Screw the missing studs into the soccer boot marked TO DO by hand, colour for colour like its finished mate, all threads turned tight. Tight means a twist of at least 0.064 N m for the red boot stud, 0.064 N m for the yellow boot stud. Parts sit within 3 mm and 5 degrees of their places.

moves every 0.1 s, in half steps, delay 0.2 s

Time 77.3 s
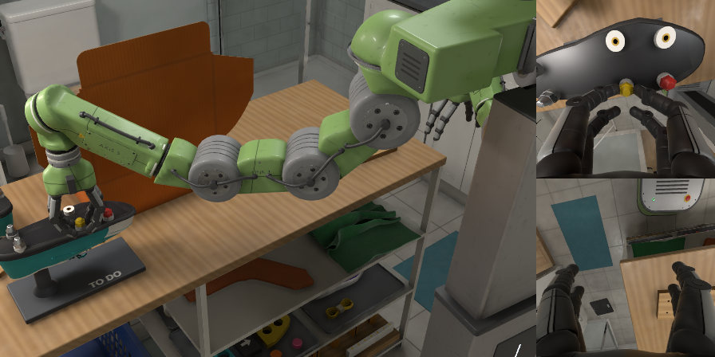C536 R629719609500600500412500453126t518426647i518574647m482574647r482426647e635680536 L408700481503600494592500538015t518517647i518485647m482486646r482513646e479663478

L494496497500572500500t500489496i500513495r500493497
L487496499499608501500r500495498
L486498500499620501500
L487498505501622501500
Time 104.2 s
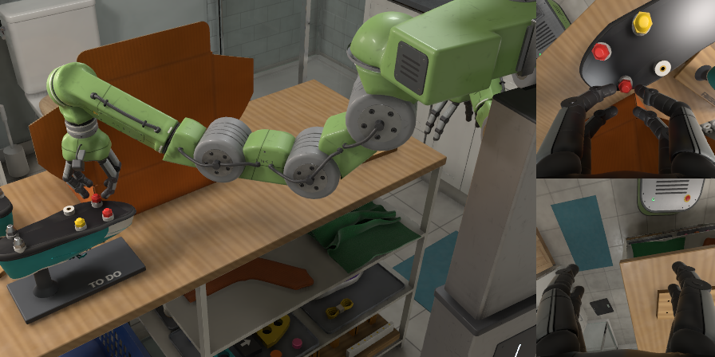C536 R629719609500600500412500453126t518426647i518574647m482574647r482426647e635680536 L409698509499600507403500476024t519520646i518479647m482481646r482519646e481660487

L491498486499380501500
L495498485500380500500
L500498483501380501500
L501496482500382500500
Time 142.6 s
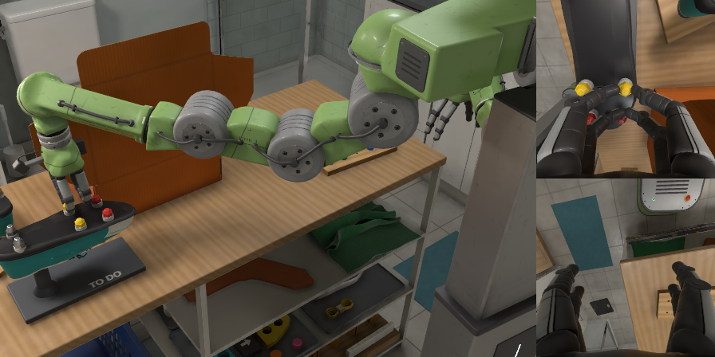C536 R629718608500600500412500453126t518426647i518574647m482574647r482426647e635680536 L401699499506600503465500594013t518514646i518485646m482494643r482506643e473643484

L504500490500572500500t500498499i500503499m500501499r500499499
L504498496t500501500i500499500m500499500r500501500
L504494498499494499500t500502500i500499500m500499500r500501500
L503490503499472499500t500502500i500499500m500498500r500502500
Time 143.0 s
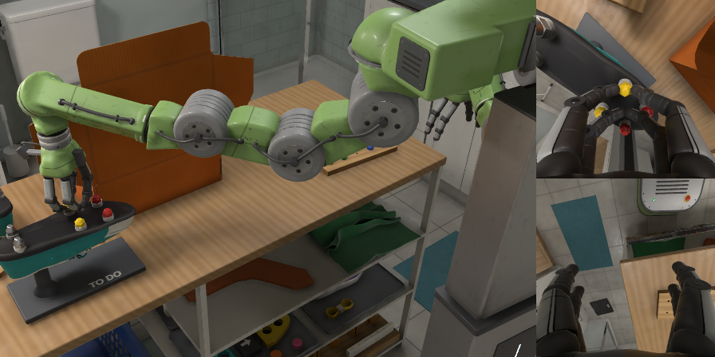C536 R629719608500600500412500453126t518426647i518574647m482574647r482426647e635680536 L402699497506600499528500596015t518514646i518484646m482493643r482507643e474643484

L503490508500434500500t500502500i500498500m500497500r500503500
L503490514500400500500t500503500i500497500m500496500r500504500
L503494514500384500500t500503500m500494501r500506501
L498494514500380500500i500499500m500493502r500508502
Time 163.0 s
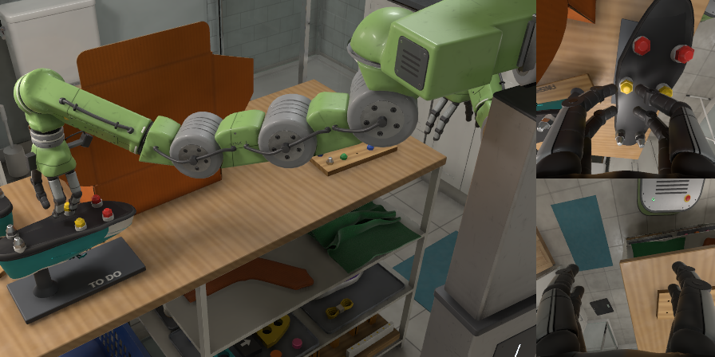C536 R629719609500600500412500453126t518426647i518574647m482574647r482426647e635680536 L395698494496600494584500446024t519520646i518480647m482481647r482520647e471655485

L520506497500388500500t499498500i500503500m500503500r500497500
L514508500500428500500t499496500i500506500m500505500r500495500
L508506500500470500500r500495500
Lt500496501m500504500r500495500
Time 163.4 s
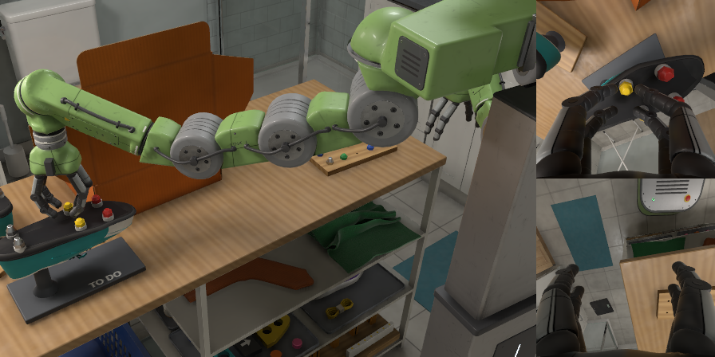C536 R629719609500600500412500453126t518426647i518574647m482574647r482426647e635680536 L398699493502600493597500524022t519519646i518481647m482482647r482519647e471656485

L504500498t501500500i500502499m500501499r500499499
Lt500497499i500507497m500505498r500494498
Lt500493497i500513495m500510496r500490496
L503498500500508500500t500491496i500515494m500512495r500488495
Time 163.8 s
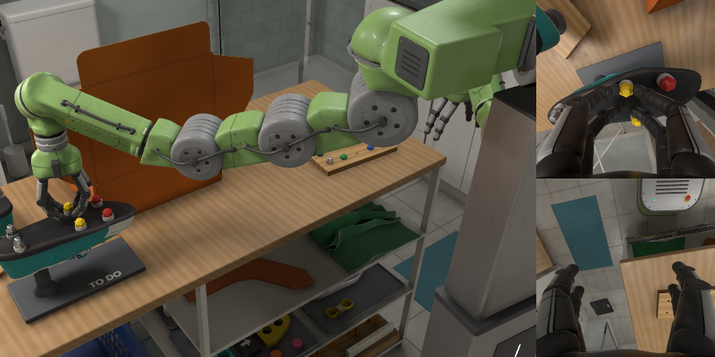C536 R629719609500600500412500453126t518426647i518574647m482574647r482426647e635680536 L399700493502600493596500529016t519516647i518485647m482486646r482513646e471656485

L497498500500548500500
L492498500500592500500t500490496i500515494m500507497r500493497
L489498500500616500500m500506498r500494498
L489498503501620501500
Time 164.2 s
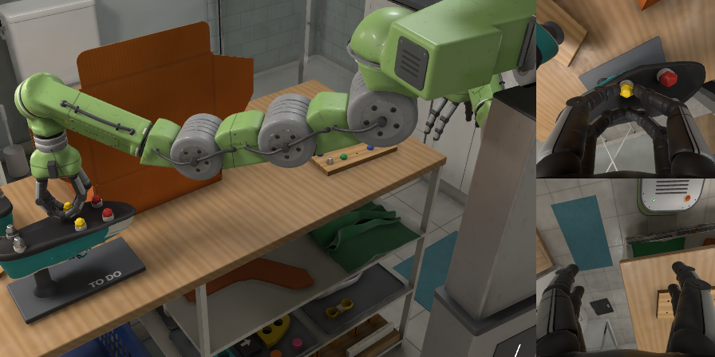C536 R629718608500600500412500453126t518426647i518574647m482574647r482426647e635680536 L397700493500600493600500497013t518515646i518486646m482494643r482506643e471655485

L490498507501620501500t500491497
L490498510500620500500
L493498513500618500500
L498498514500620500500
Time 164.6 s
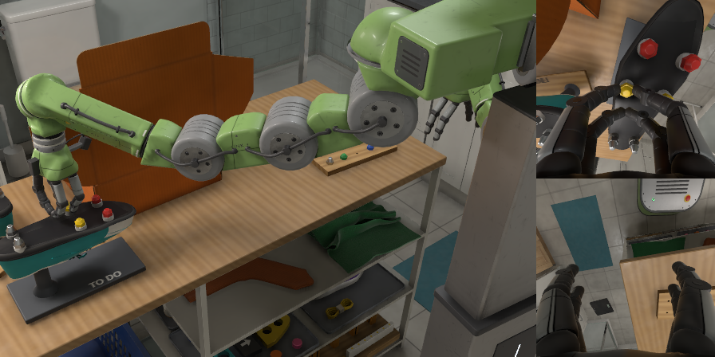C536 R629719609500600500412500453126t518426647i518574647m482574647r482426647e635680536 L394700495495600496563500423013t518516646i518486646m482494643r482506644e471656485

L500498514501620501500
L502498516501620501500e500504500
L506498514500620500500e500504500
L509498514500620500500e500500500
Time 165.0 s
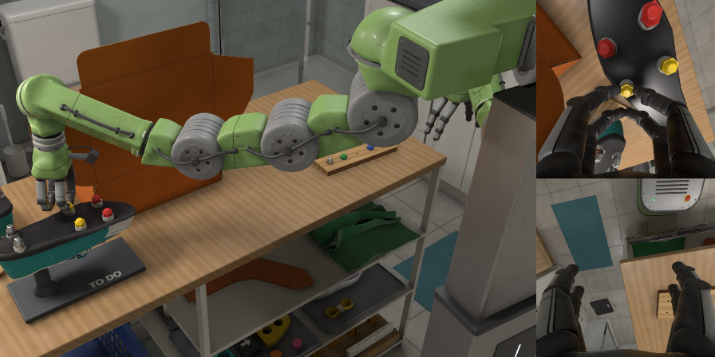C536 R629719609500600500412500453126t518426647i518574647m482574647r482426647e635680536 L393700498493600501483500401013t519516646i518487646m482494643r482506644e472656485

L512498514500620500500
L514498511501620501500
L517498508501620501500
L518498504500620500500t500490496i501514495
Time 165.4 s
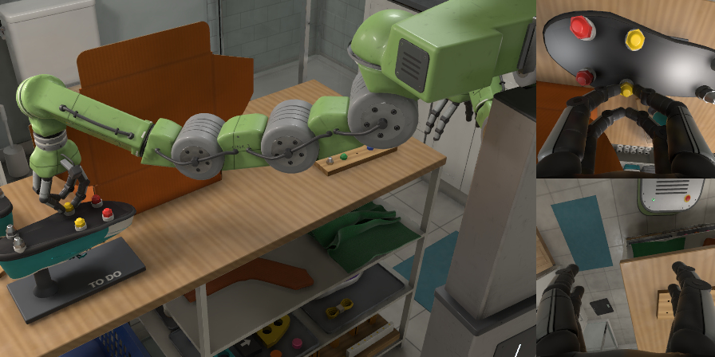C536 R629719608500600500412500453126t518426647i518574647m482574647r482426647e635681536 L395700501497600506414500448013t519515646i518486646m482494643r482506644e472656485

L518498501500620500500
L518498498500620500500
L520498494500620500500
L517498491500618500500
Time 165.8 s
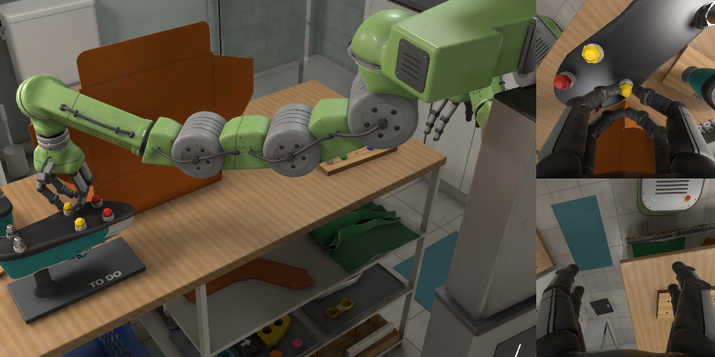C536 R629719609500600500412500453126t518426647i518574647m482574647r482426647e635681536 L399700502502600506405500531013t519515646i518486647m482494643r482506644e472654485

L514498491500606500500i501515494
L511498491500590500500i501515494
L508498491500570500500i501516494
L506498494500552500500i502516494
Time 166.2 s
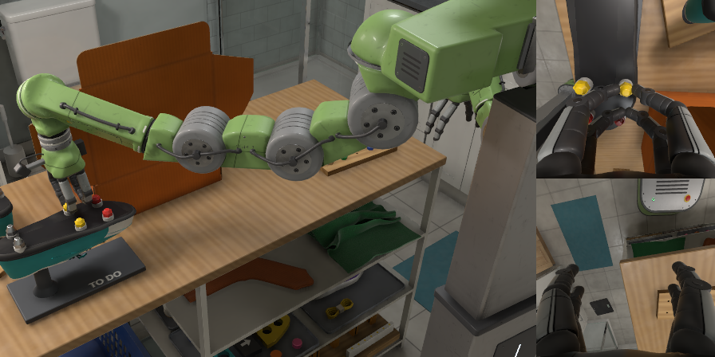C536 R629719608500600500412500453126t518426647i518574647m482574647r482426647e635681536 L401700500506600503452500588014t519515646i518485647m482494643r482506644e473651485

L504498496500530500500i502516494
Lt498491497i502516494
L503498500i502516494
Li502516494
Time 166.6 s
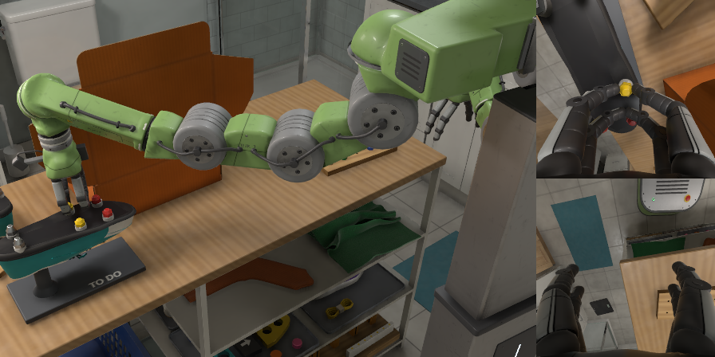C536 R629719608500600500412500453126t518426647i518574647m482574647r482426647e635681536 L402700499507600501474500597014t520515646i518485647m482494643r482506644e473650484

Lt499493497i502512495m500504498r500496498
Lt500498499i501504498m500502499r500498499
L504496501t500501500i500499500m500499500r500501500
L504492501t500502500i500499500m500499500r500501500
L504488501t500502500i500499500m500498500r500502500
L504480498t500503500i500499500m500497500r500503500
L506470497t500503500i500498499m500496500r500504500
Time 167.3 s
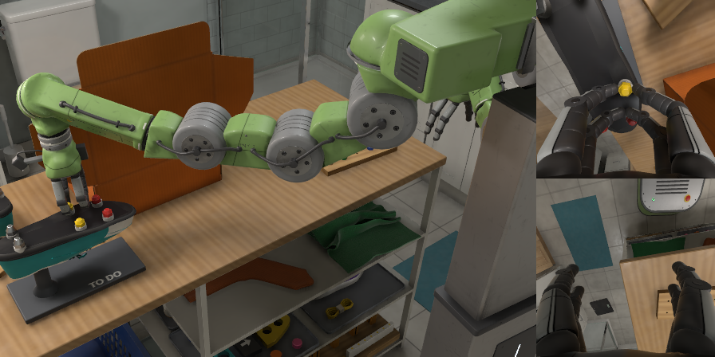C536 R629719609500600500412500453126t518426647i518574647m482574647r482426647e635681536 L402700499507600501474500597019t520516646i518482648m482492644r482507644e473649485

L510456490t500502500i500497499m500495500r500505500
L518448481t499501500i500498499m500493501r500508501
L541454459t499506500i500494499m500487502r500513502
L565466440t499512500i500489500m500483502r500518502
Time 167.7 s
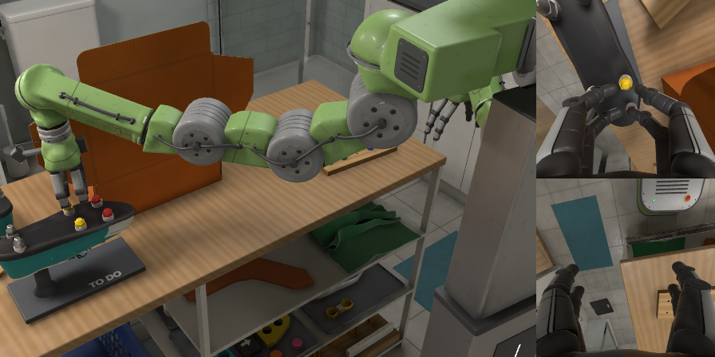C536 R629719609500600500412500453126t518426647i518574647m482574647r482426647e635681536 L402693498506600501474500597024t520519646i518480647m482488644r482512644e474646484

L577474427t499516500i500484500m500480502r500520502
L577472427t500518500i500482500m500479501r500521501
L566476436t500513500
L554480449i500492500r500509500
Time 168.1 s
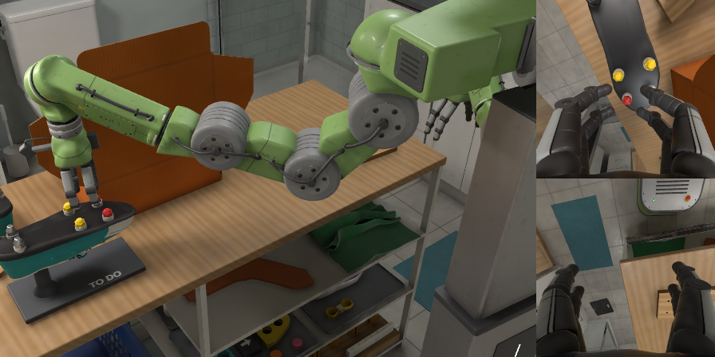C536 R629719608500600500412500453126t518426647i518574647m482574647r482426647e635681536 L415686486505600502474499597049t518533646i518468647m482470646r482531646e487646476

L536494465m500496500
L522504480
L512506490
hold
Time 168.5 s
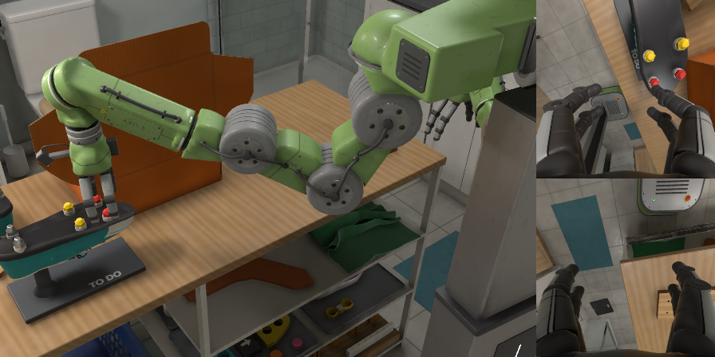C536 R629719609500600500412500453126t518426647i518574647m482574647r482426647e635681536 L424683476506600502474500597069t519543646i518458647m482458646r482542647e494644473

L503500497
hold
hold
hold
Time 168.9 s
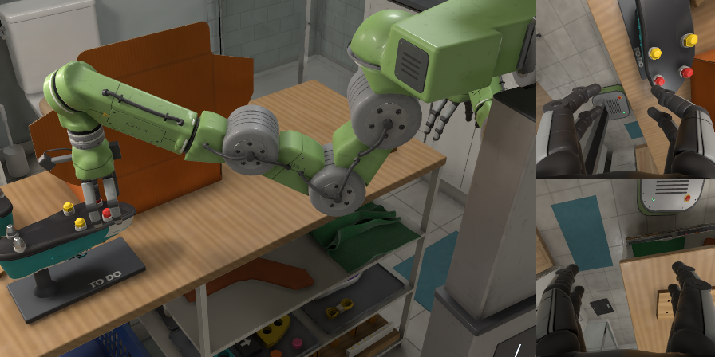C536 R629719609500600500412500453126t518426647i518574647m482574647r482426647e635681536 L425684476507600501474500597069t519543646i518458647m482458646r482542647e494644473

hold
hold
hold
hold
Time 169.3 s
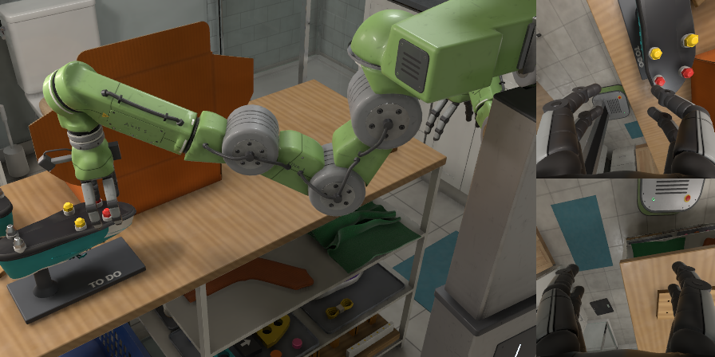C536 R629719609500600500412500453126t518426647i518574647m482574647r482426647e635681536 L425684476507600501474500597069t519543646i518458647m482458646r482542647e494644473

hold
hold
hold
hold
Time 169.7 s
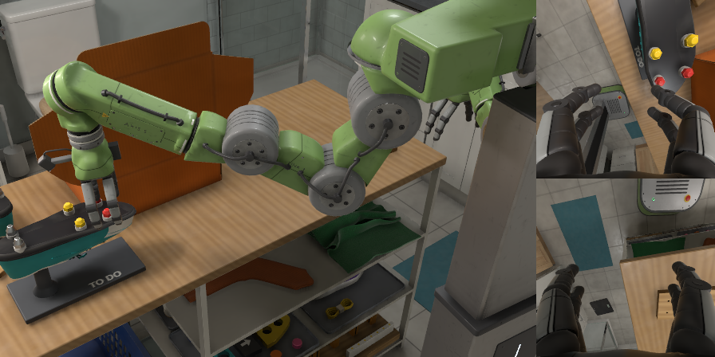C536 R629719609500600500412500453126t518426647i518574647m482574647r482426647e635681536 L425684476507600501474500597069t519543646i518458647m482458646r482542647e494644473

done
